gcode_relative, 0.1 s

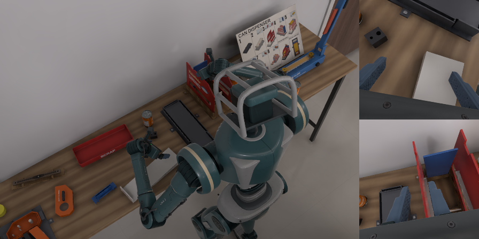R 533 -163 249, 66 1 -75, 0 -100 0, 32. L 391 196 72, 13 -57 -81, -97 -24 1, 110. Base. Camera -443 569 1582, 50 -30 -82, -56 -83 -4

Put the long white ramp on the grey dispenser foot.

T2 G91 G1 X-7.1 Y7.1 Z-4.0 A0.0 B0.0 C-0.5 S110.0
